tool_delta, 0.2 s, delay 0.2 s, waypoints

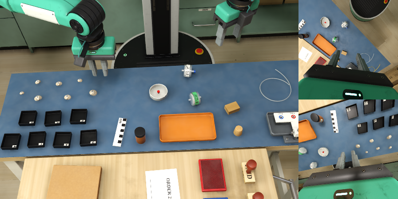R -183 788 667, 0 100 0, -100 0 4, 20. L 187 717 719, -9 100 1, 83 7 56, 53. Camera 948, -4 81 58, 100 5 0

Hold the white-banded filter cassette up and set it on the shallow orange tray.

R477430570501500503500 L567471606507510429500
